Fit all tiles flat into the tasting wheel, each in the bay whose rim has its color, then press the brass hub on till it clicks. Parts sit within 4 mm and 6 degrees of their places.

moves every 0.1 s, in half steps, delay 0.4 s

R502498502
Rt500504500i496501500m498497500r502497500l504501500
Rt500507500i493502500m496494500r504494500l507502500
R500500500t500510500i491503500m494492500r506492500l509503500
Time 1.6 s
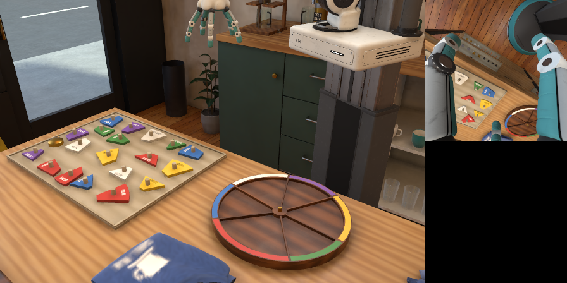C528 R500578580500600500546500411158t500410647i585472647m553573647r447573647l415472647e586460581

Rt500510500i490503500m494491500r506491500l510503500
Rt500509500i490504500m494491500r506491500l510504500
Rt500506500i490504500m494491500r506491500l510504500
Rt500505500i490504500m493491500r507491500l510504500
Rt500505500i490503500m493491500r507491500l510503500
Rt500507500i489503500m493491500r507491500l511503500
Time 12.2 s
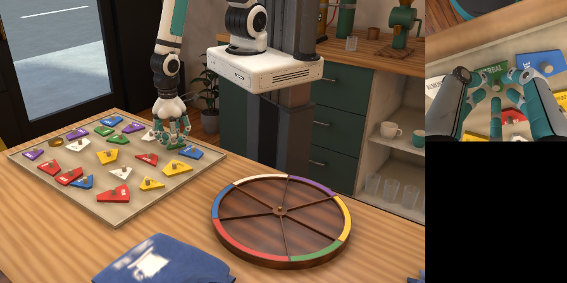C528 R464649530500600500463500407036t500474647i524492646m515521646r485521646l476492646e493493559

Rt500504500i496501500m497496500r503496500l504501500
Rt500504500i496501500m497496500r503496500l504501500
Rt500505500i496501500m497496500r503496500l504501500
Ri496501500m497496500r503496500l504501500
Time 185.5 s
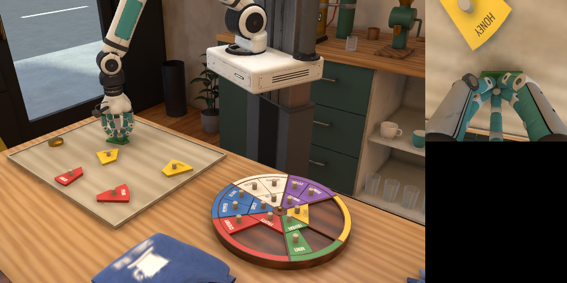C528 R419650543500600500478500598011t500486647i514495647m508511647r493510647l487496647e472504568

Rt500514492i481506488m489484488r512484488l518506488
R500496502i482506488
R502484502
R502472502
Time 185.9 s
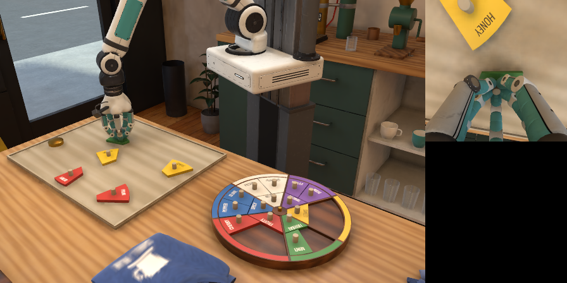C528 R419650543500600500478500598008t500487647i512496647m507510647r493509647l489497647e472504568

R504460499500498500500l517505489
R511456494500494500500
R526460478500486500500
R543468460500476500500
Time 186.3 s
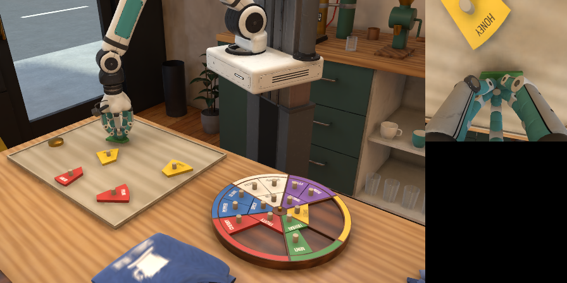C528 R418648543500600500478500598007t500488646i512496647m507510646r494509647l490497646e472503568

R564478441500462500500
R580486426500452500500
R590494417500448498500
R592496413500444498500
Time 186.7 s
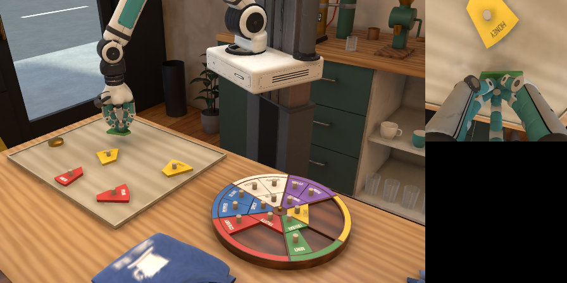C528 R422640540499600500471500596007t500488646i512496647m507510646r494509647l490497646e478498569

R594498414500444500500
R595498412500444500500
R597498412498442498500
R595498412498442498500
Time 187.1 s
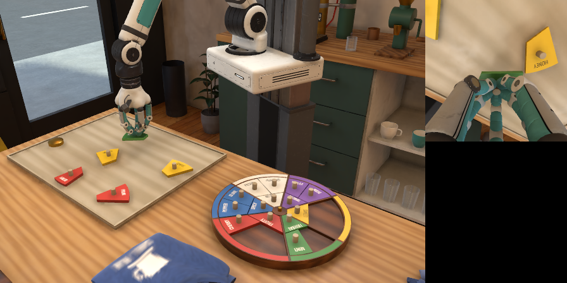C528 R440638523500600500439499579007t500488646i512496647m507510646r494509647l490497646e488494563

R595500412498444498500
R595500412500444498500
R595498412498444498500
R595498412498444498500
